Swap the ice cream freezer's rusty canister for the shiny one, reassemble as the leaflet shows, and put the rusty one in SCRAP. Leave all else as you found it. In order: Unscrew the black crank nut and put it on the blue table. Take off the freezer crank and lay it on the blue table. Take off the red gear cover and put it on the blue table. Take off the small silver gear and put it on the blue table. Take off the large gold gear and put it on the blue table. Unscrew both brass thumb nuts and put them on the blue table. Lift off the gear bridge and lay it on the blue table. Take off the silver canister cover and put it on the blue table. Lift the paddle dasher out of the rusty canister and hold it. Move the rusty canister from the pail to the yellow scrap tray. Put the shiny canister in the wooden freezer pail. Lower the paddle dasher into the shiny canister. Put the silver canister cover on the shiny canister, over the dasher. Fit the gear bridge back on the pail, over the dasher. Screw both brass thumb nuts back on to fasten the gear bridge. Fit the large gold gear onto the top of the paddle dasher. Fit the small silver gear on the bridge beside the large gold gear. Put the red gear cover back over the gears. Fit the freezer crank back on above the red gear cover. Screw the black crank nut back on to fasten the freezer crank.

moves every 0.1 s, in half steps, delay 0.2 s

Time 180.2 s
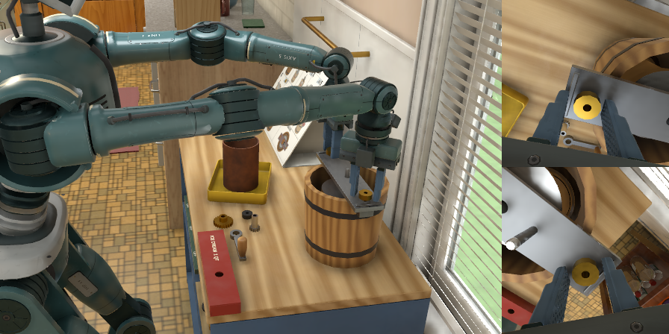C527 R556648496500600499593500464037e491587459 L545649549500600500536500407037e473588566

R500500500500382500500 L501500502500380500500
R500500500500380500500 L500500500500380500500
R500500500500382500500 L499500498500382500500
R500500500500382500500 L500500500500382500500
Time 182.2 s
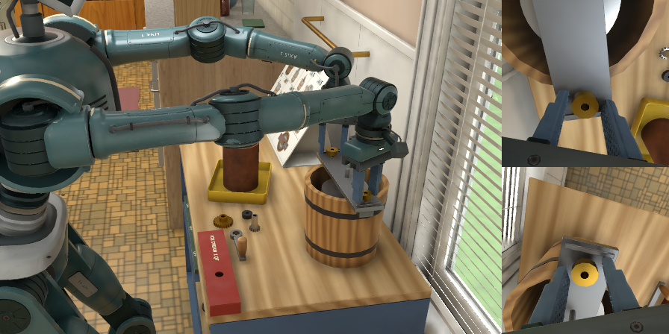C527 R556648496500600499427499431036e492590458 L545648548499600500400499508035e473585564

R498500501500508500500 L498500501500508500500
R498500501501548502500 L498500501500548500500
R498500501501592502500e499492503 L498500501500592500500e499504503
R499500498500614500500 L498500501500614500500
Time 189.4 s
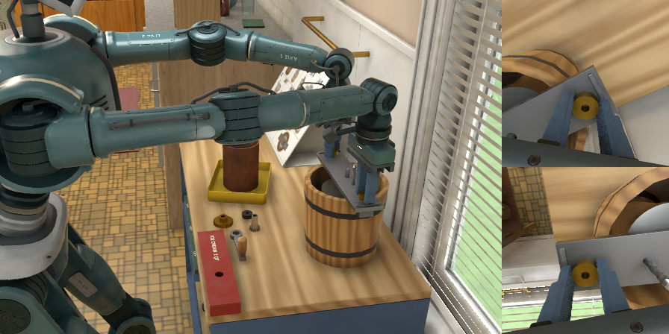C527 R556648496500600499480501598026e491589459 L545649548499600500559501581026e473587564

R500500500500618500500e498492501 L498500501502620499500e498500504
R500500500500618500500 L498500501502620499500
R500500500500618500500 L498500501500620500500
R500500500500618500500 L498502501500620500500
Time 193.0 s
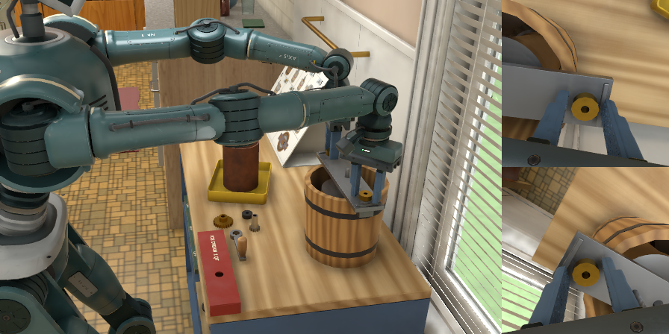C527 R557648496500600499413500549037e491590459 L545649548500600500478500598037e473586565

R500500500500382500500 L500500500500382500500
R500500500500382500500 L500500500500382500500
R500500500500390500483 L501498502500390500483
R500500500500430500500 L500500500498430501500
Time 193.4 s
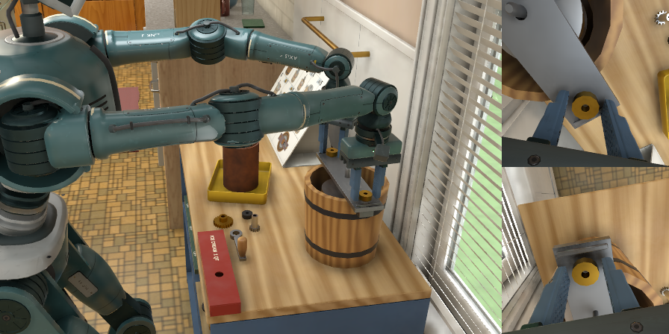C527 R557648496500600500406500466037e492590458 L545649548500600500412500547037e473586564

R500500500500472500500 L499502498500472500500
R500500500
R500500500500508500500 L500502500500508500500
R500500500500550500500 L500502500500550500500
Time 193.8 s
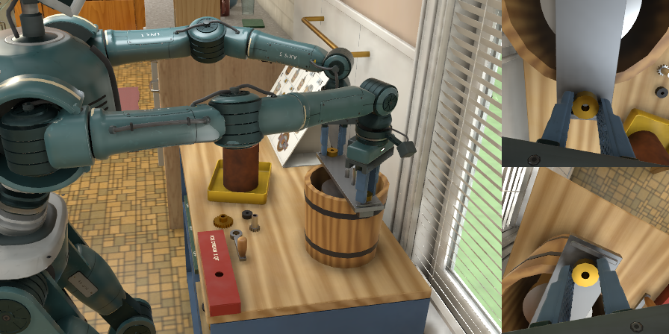C527 R557648496500600500436500423027e492590458 L545649548500600500400500496027e473586564

R500500500500594500500 L500502500500594500500
R500500500500618500500 L500502500500618500500
R500500500500622500500e499494505 L500502500500624500500
R500500500500622500500 L500502500500622500500
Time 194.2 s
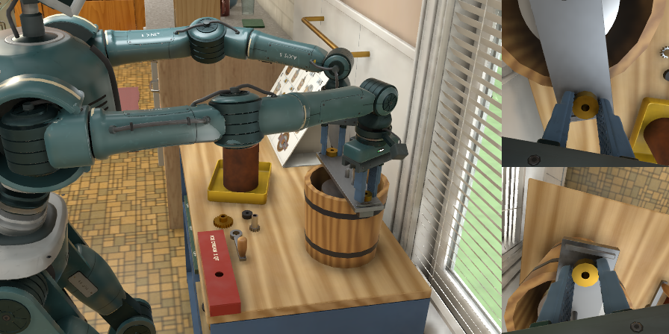C527 R557648496500600500414500449027e492590458 L545649548500600500404500529026e473586564

R500500500500624500500 L500502500502622499500
R500500500500622500500 L500502500502622499500
R500500500500624500500 L500502500500624500500
R500500500500624500500 L498502501500624500500
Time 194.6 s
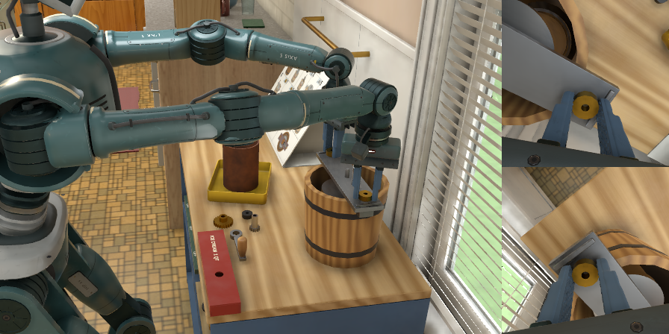C527 R556648496500600499406500534027e492589458 L545649548500600500462500592026e473587564

R500500500500624500500 L498502501500624500500
R500500500500622500500 L498502501500622500500
R502500499500622500500 L500502500500622500500e500498496
R502500499500622500500 L500502500502622499500
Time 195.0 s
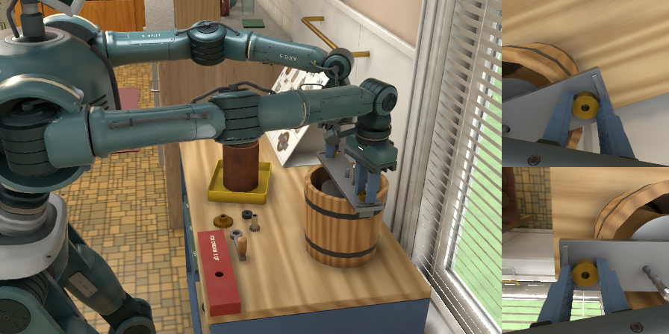C527 R556648496500600499468501595027e492589458 L545649548500600500548500587026e473588565

R502500499500624500500 L500502500502624499500
R502500499500624500500 L498502501500624500500
R502500499500622500500 L498502501500622500500
R502500499500622500500 L498502501500622500500
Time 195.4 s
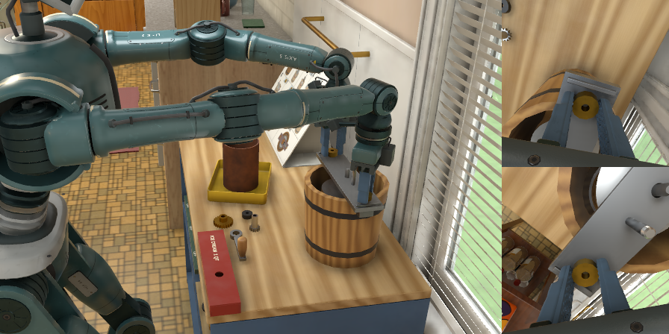C527 R556648496500600499553501585027e491589459 L545649548500600500598500518026e473587564

R502500499500624500500 L500502500500622500500
R502502499500624500500 L500502500500622500500
R500502500500616500500 L500502500500616500500
R500502500500574500500 L498502501500576500500
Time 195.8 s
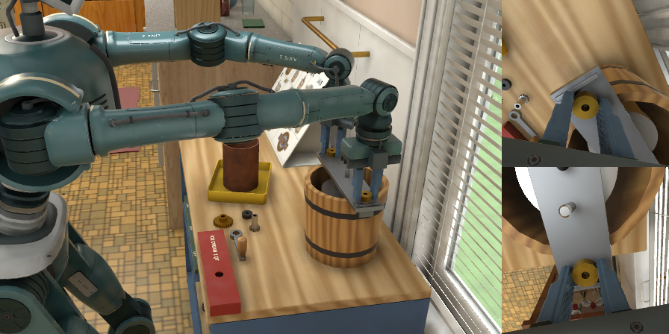C527 R556648496500600499599501513027e491589460 L545649548499600500576500435026e473588564

R500502500500530500500
R500500500500508500504 L500502500500506500504
hold
hold
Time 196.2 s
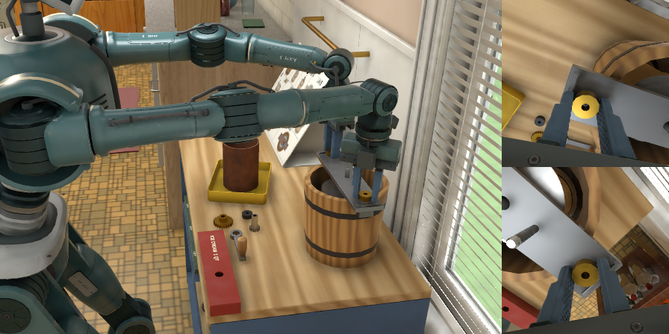C527 R557648496500600500591500459027e491589459 L545649548499600500531500405027e473589565

R500500500500500500500
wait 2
L501502502500530500500
L501502502500554500500
L500502500500544500500
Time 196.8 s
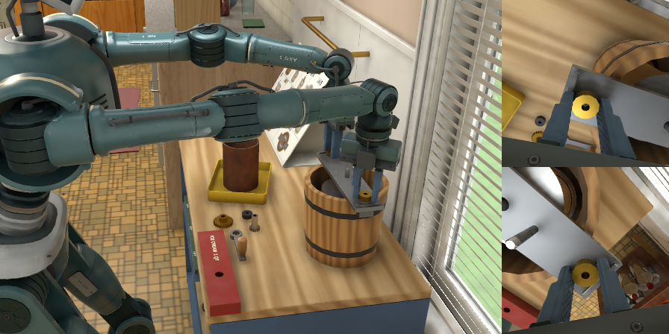C527 R557648496500600500591500459027e491588459 L545649548499600500530500404027e473589564

hold
hold
hold
L500500500500500500510
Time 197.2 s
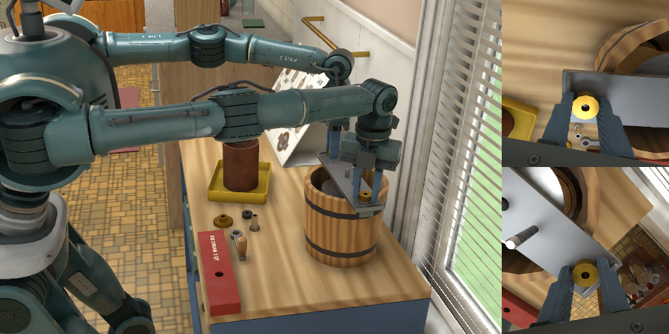C527 R557648496500600500591500459027e491588459 L545649548499600500505500400027e473589564

hold
hold
hold
L500500500499476498500
L500500500500434500500
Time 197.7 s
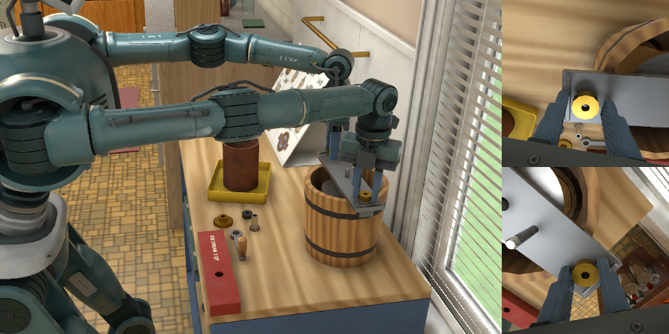C527 R557648496500600500591500459027e491588459 L545649548499600500504500400037e473589564

L500500500500404500500
L499500498500394500500
L500500500500392500500
L501500502500392500500
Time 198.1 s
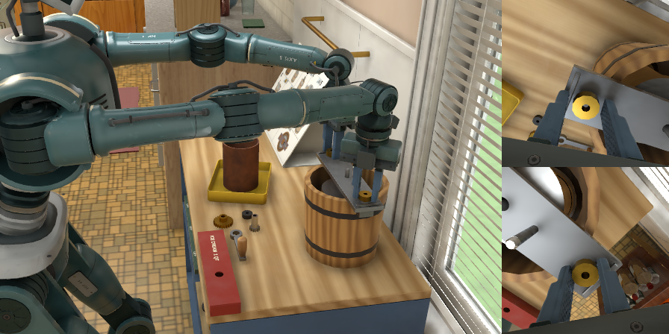C527 R557648496500600500591500459027e491588459 L545649548499600500543500410037e473589565

L500500500500392500500
L500500500498392501500
L500500500498414501500
L500502500500456500500
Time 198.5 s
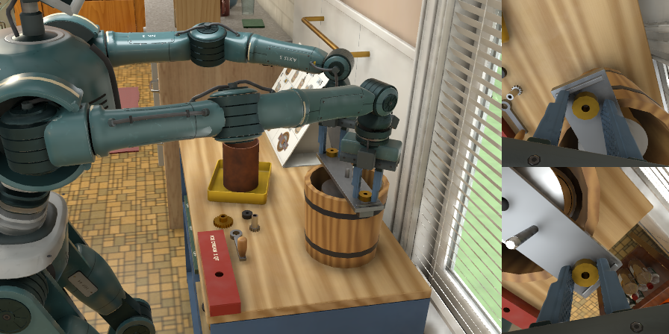C527 R557648496500600500591500459027e491588459 L545649548500600500594501467037e473588565

hold
hold
L500498500500502500484
hold
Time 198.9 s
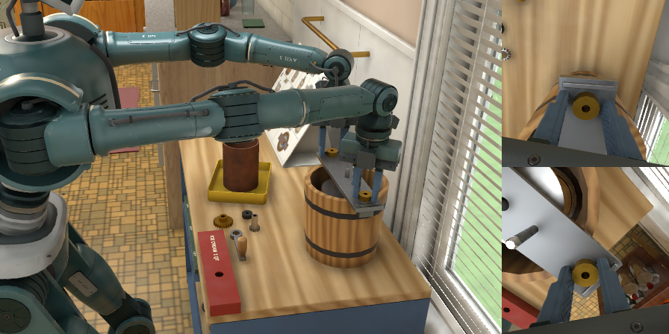C527 R557648496500600500591500459027e491588459 L545649548499600500600501506037e473589565

hold
hold
hold
hold
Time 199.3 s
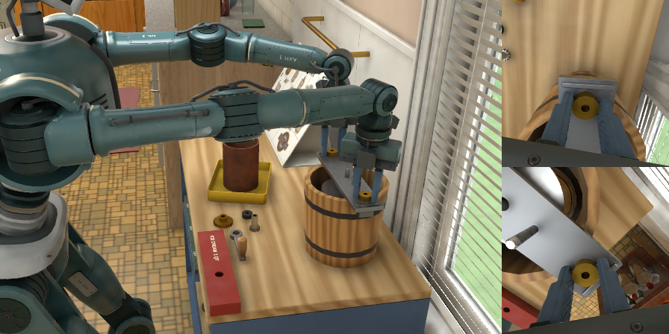C527 R557648496500600500591500459027e491588459 L545649548500600500600500505027e473588565

hold
hold
L500500500500528500500
L500500500500552500500
L499500498500544500500
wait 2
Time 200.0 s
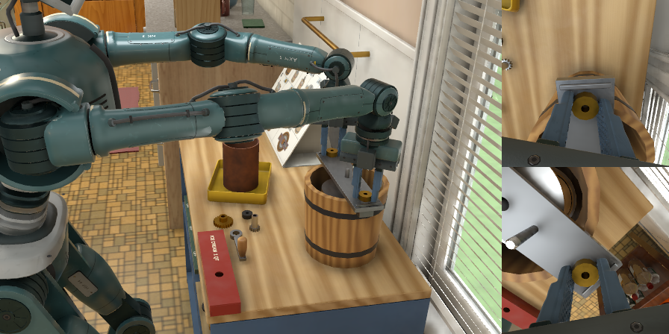C527 R557648496500600500591500459027e491588459 L545649548499600500599501487027e473589565

L498500501500502500500
hold
hold
L500500500500530500500
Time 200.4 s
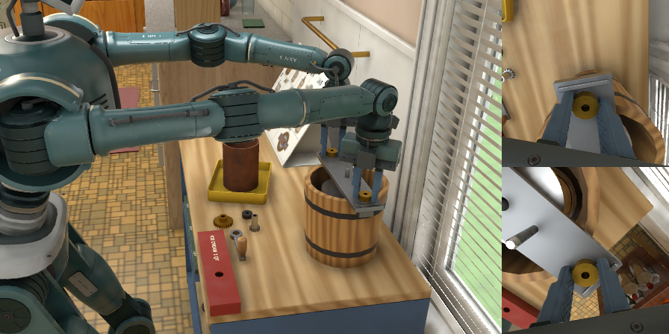C527 R557648496500600500591500459027e491588459 L545649548500600500598500480027e473589565

L500500500500554500500
L500500500500544500500
hold
hold
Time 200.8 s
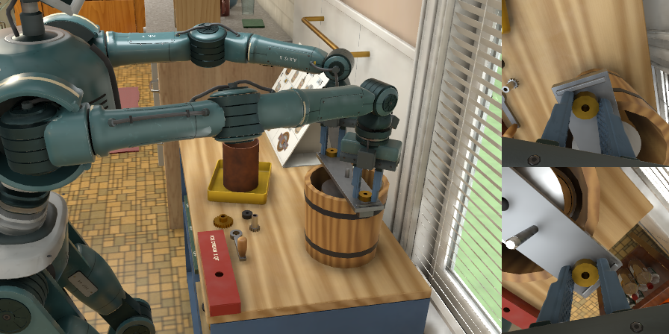C527 R557648496500600500591500459027e491588459 L545649548499600500592500461027e473589565

hold
L500500500500528500500
L500500500500552500500
L500500500500542500500
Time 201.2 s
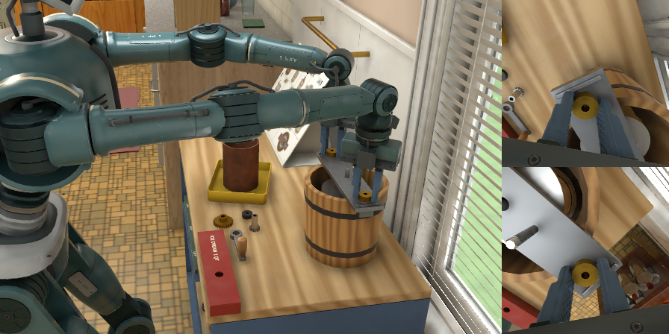C527 R557648496500600500591500459027e491588459 L545649548499600500589501454027e473589565

L500500500500520500500
hold
hold
L500500500500530500500
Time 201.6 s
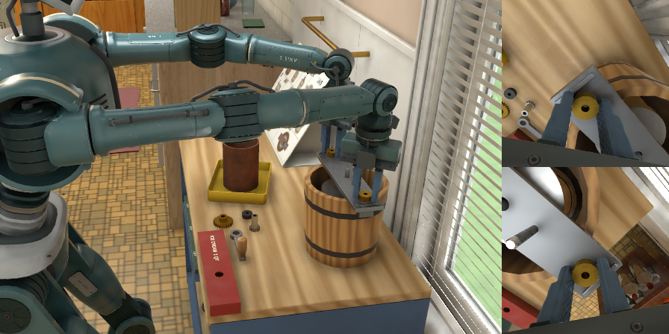C527 R557648496500600500591500459027e491588459 L545649548499600500575501433027e473589564

L500500500500554500500
L498500501500544500500
hold
hold
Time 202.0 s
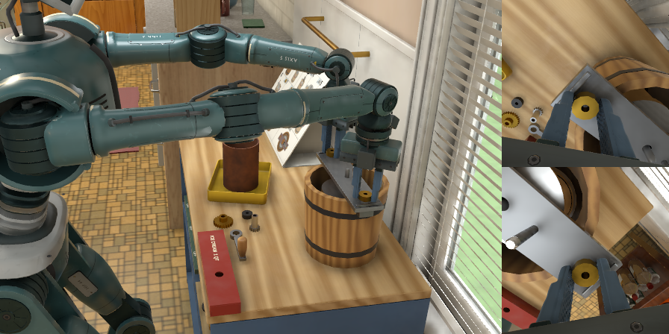C527 R557648496500600500591500459027e491588459 L545649548499600500560500420027e473589564

L500500500
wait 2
L500500500500528500500
L500500500500552500500
L500500500500542500500
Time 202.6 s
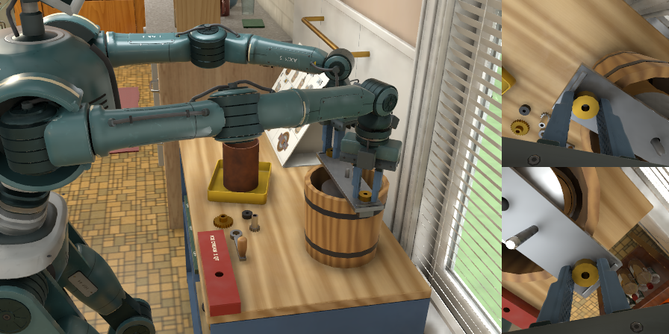C527 R557648496500600500591500459027e491588459 L545649548499600500554500416027e473589564

hold
L500500500500506500500
hold
hold
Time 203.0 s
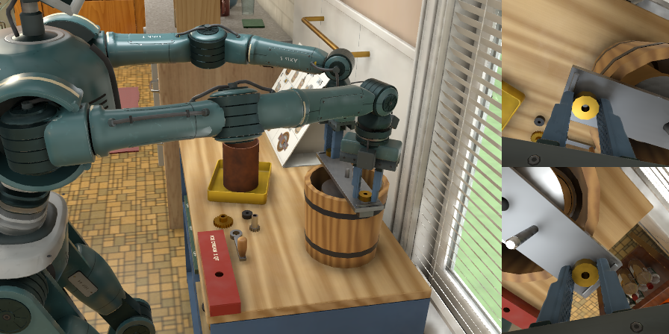C527 R557648496500600500591500459027e491588459 L545649548499600500532500405027e473589564

L500500500499530498500
L500500500499554498500
L500500500500544500500
hold
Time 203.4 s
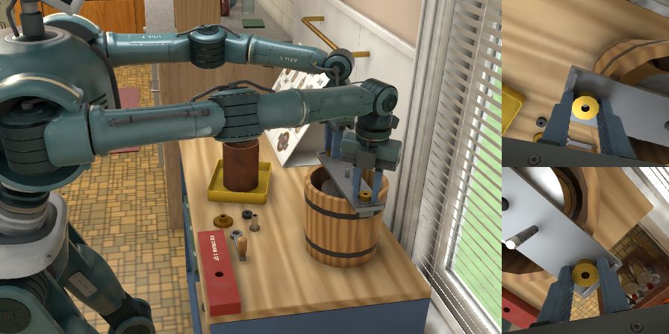C527 R557648496500600500591500459027e491588459 L545649548499600500524500403027e473589564

hold
hold
L500500500500500500510
hold
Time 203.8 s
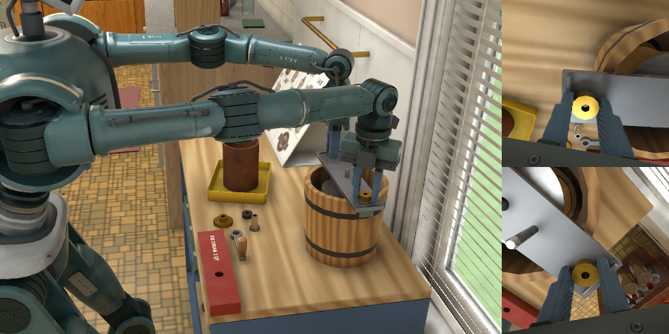C527 R557648496500600500591500459027e491588459 L545649548499600500505500400027e473590564

hold
hold
L500500500500476500500
L500500500500434500500
